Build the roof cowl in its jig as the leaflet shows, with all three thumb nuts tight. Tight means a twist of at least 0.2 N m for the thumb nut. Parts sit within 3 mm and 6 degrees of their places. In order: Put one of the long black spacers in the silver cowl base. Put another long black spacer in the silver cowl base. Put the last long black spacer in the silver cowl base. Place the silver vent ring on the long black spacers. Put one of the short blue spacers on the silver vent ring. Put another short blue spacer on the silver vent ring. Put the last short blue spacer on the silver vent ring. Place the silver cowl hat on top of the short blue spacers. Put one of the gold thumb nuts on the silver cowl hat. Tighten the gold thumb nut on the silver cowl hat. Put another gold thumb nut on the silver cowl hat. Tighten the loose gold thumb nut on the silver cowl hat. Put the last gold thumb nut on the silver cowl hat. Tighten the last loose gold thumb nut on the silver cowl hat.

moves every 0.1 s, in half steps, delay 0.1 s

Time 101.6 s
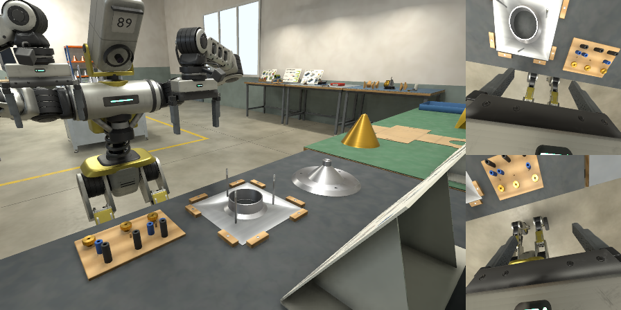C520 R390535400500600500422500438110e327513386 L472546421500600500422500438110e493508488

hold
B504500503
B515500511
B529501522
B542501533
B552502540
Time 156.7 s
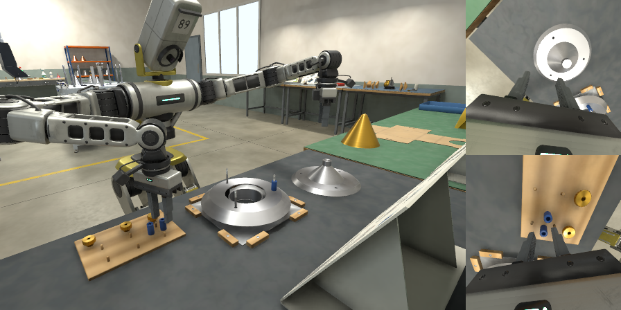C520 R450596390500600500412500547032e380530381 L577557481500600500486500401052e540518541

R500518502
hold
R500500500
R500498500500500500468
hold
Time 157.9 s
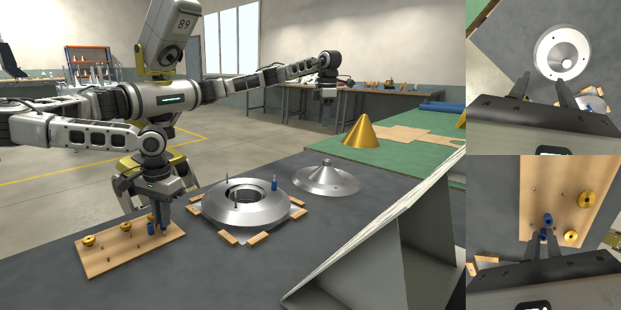C520 R450597390500600500412500547014e380531381 L577557481500600500486500401052e540518541

R521422523
R539432543
R553452561e567472498
R562466570e582468504
R566472572
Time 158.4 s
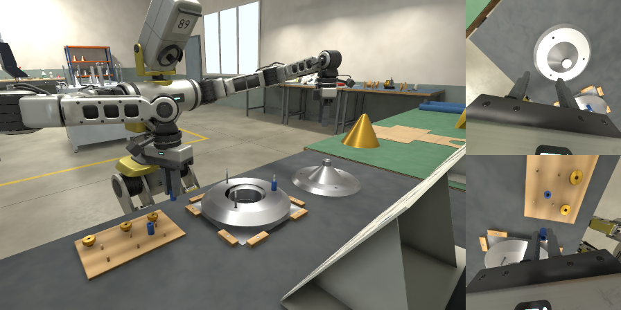C520 R460579401500600500412500547014e394522381 L577557481500600500486500401052e540517541

R564474574
R564472572
R564472572
R564474572
R564474572
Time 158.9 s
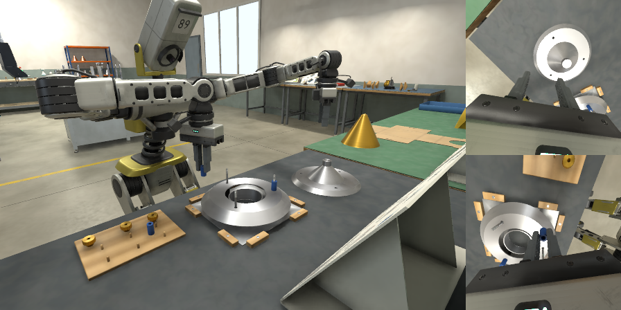C520 R478572420499600500412500547014e417517387 L577557481500600500486500401052e540518541

R560478568
R546492552
R528506534
R512510516
Re502494502
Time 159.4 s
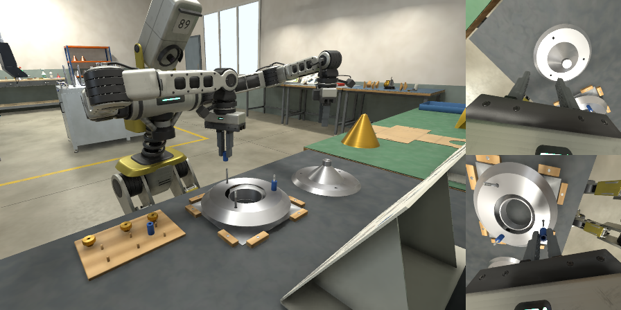C520 R490569433499600500412500547014e430516394 L577557481500600500486500401052e540518541

hold
hold
R500516498
R500528498
R498530498
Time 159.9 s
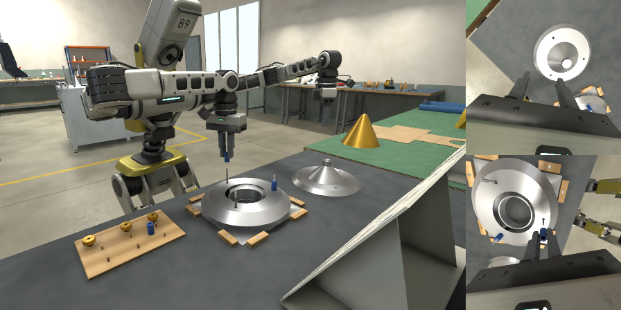C520 R491571434500600500412500547014e431515394 L577557481500600500486500401052e540517541

R498522498
R500522500
R500528500
R500544500
R500554500
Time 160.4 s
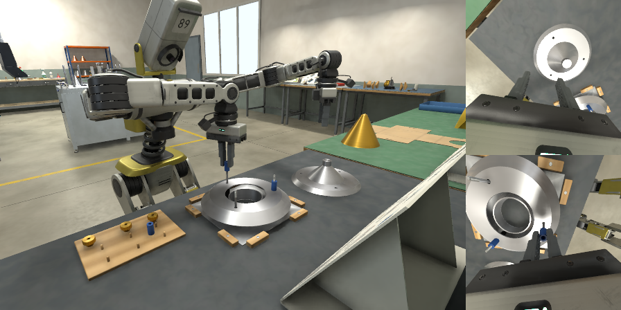C520 R490578434500600500412500547014e431519393 L577557481500600500486500401052e540517541

R500544500
R500528500
R500512500
R500504500
hold
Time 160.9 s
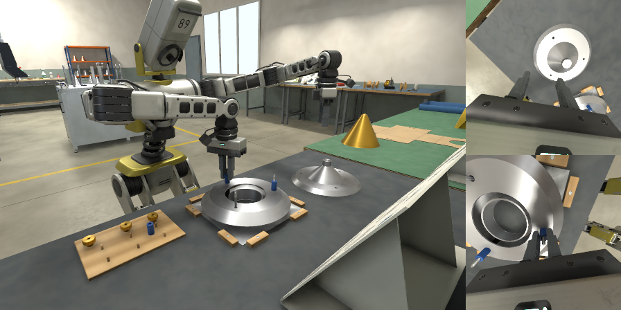C520 R490588434500600500412500547014e432524393 L577557481500600500486500401052e540517541

hold
R500500500500500500517
hold
hold
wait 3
R500476500
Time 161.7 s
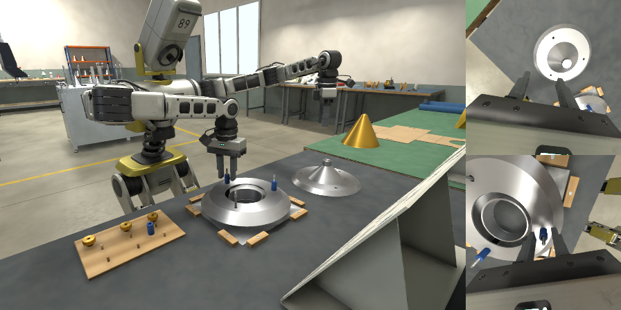C520 R490588434500600500412500547031e432524393 L577557481500600500486500401052e540517541

R496452498
R484436482
R466436464
R447464441
R432502427
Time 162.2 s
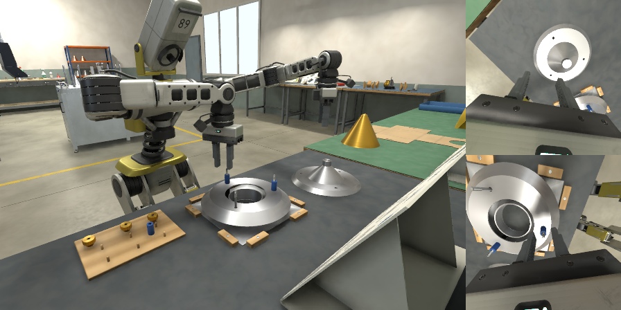C520 R487576430500600500412500547031e426518391 L577557481500600500486500401052e540517541

R427522421
R427524421e401514468
R427524423e398512476
R427524423e401516484
R427524421e404518493
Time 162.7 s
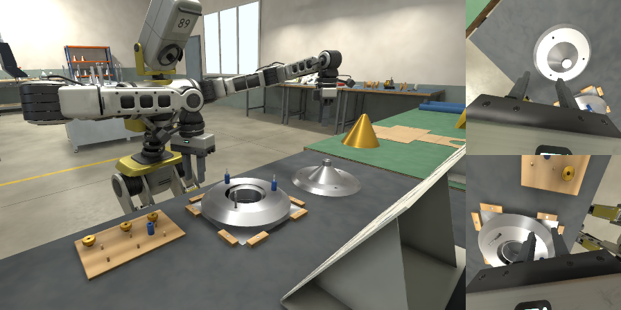C520 R467579409500600500412500547031e400521382 L577557481500600500486500401052e540517541

R427524423500498500500
R429528423
R432532429
R454538450
R477538475
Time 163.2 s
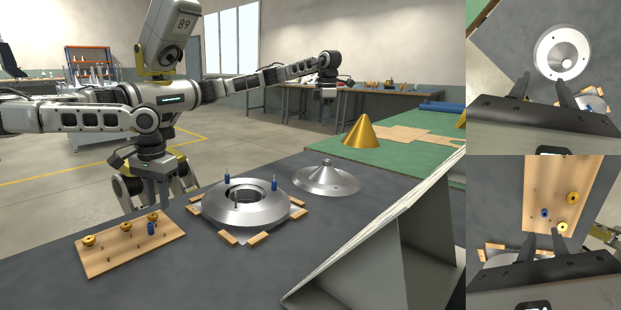C520 R447587389501600500411501546031e375527382 L577557481500600500486500401052e540518541

R491526491
hold
hold
hold
R502512498
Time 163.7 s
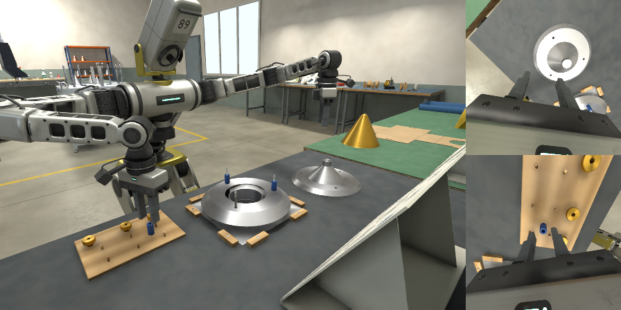C520 R444592386500600500411500546031e372530383 L577557481500600500486500401052e540518541

R500526498
R500532500
R500528500
R500516500
hold
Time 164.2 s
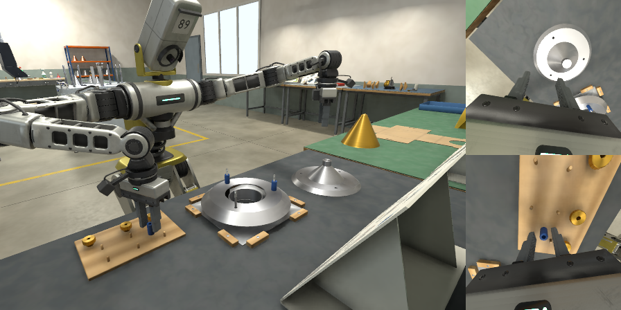C520 R444599385500600500411500546031e373532383 L577557481500600500486500401052e540518541

hold
R500500502500500500468
hold
R500500500
hold
hold
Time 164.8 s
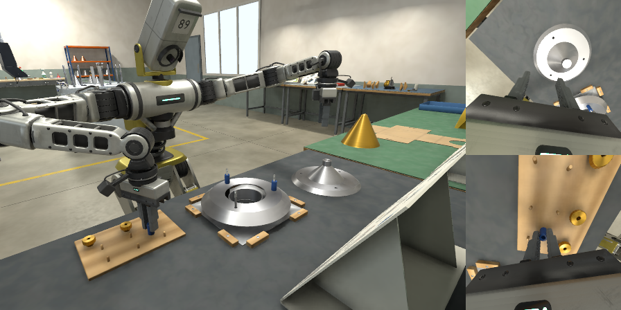C520 R444599385500600500411500546014e373532383 L577557481500600500486500401052e540518541

hold
R500478500
R502452500
R520428504e516470498
R541418509
R567432516
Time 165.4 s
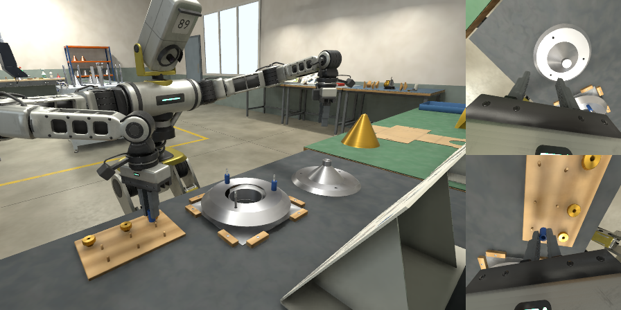C520 R447587386501600500411501546014e374528383 L577557481500600500486500401052e540518541

R588452523
R600464524
R602468524
R600468526
R600468526
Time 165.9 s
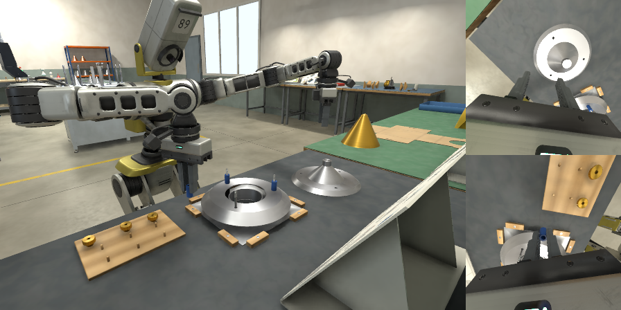C520 R471575392500600500411500546014e397522382 L577557481500600500486500401052e540518541

R602468524e599480530
R596472521e596478538
R574488519
R547506512
R522508503
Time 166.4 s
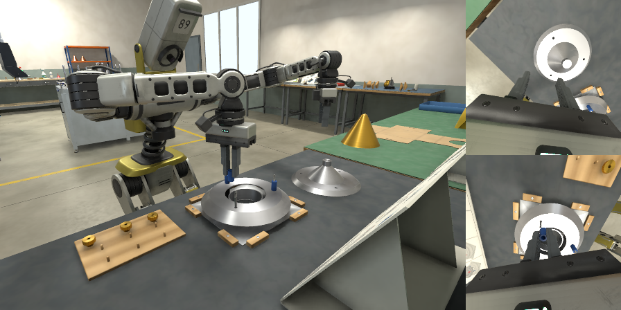C520 R495569398500600500411500546014e423517389 L577557482500600500486500401052e540518541

R506504501
hold
hold
R500500498
hold
R500508500
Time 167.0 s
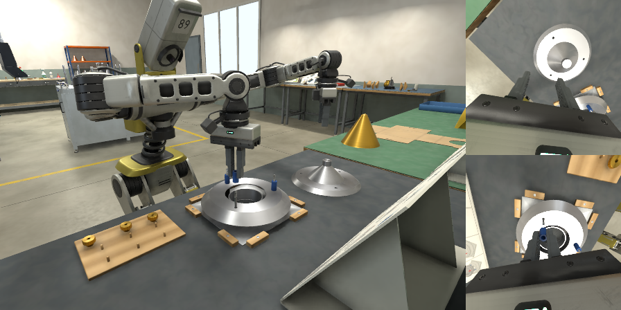C520 R497570398500600500411500546014e425518390 L577557481500600500486500401052e540518541

R498524500
R498530498
R498526498
R500522500
R500524500
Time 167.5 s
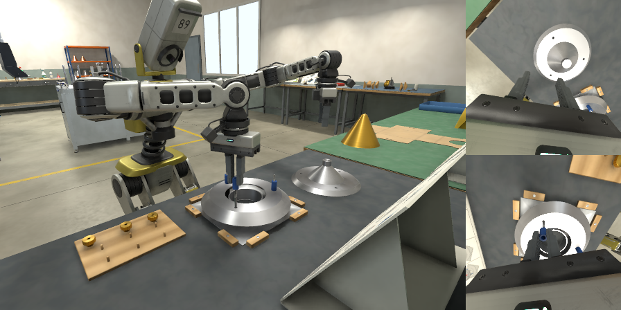C520 R497575397500600500411500546014e425520390 L577557481500600500486500401052e540518541

R500534500
R500550500
R500552500
R500536500
R500520500
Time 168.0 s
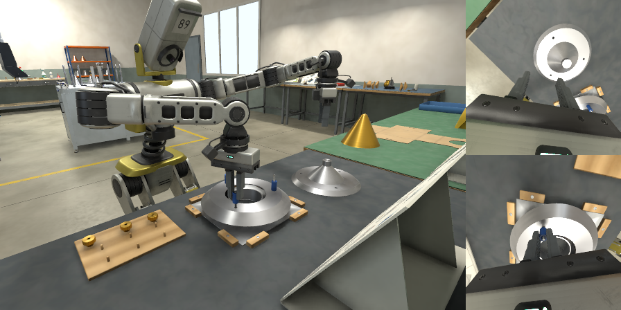C520 R497587397500600500411500546014e425526389 L577557481500600500486500401052e540518541

hold
hold
hold
R500500500500500500518
hold
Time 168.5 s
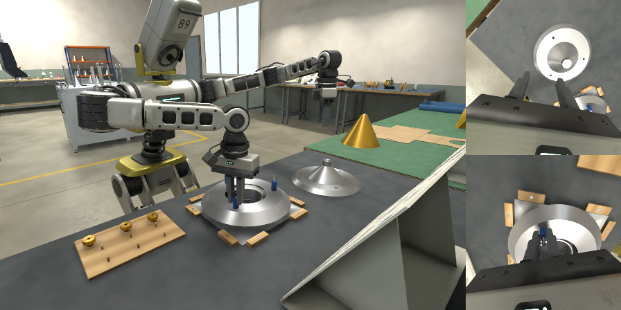C520 R497588397500600500411500546014e425527389 L577557481500600500486500401052e540518541

hold
hold
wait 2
R500478500 L500514486
R496452500500498500500 L502532468500498500500
R480432500500490500500 L502550448
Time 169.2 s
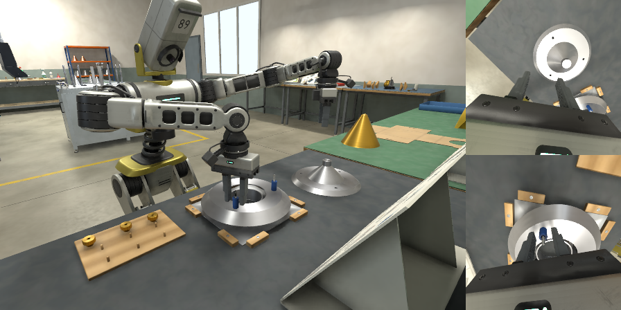C520 R497586397500600500411500546032e425526389 L577558480500600500487500401052e540518541

R456426501500478500510 L504564436500498500500
R426450499500462500500 L502574432500498500500
R403484499502450502500 L501574438500496500500
R393502499502446502500 L501562460
R391504501500444500500 L502546482
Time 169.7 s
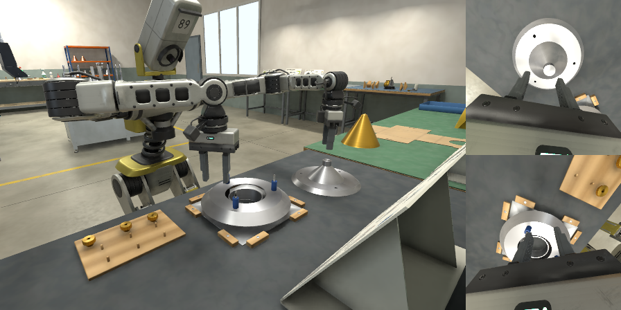C520 R479573397500600500401500516042e405521383 L578577463499600500489500401052e540526524

R391504501500442500500e397502488 L500526496
R391506499500444502500e398504496
R391506499502444502500 L500500500
R395506500502446502500
R415504500500456502500
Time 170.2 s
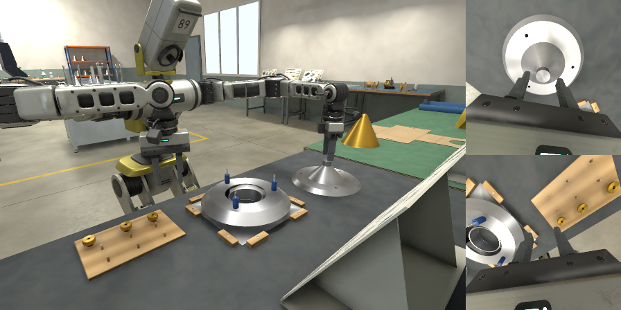C520 R452574398501600500405501469042e382523382 L578582462500600500489500401052e540527523

R441504501500470502500
R470502500500484502500
hold
hold
hold
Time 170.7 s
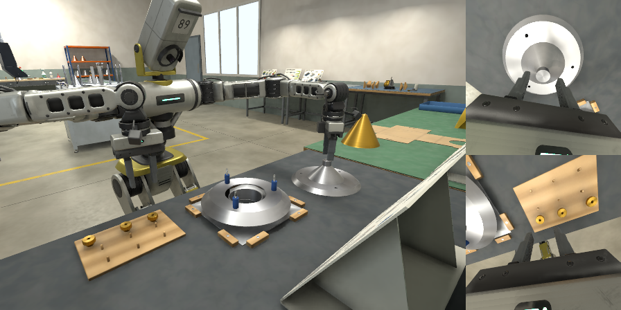C520 R439575398500600500415500447042e369525384 L578582462500600500489500401052e540527523

L500514500
L500528500
L500534502
L500530500
L500518500
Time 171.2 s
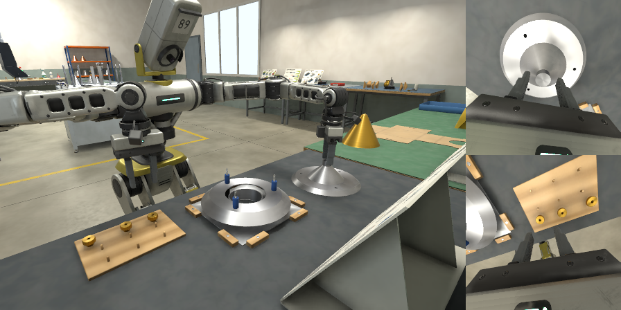C520 R439575398500600500415500447042e369525384 L578586462500600500489500401052e540529524

hold
L500500500
L500500500500500500460
L500500500500500500460
L500500500500500500460
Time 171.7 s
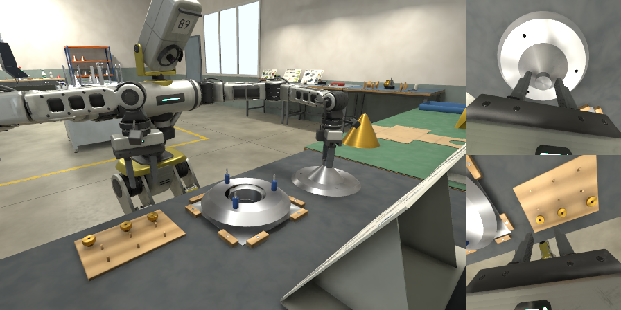C520 R439575398500600500415500447042e369525384 L578589462500600500489500401032e540531524

L500500500500500500490
L500500500500500500490
L500500500500500500490
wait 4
L500486500
L498468500
L495442495
L487422490500502500500
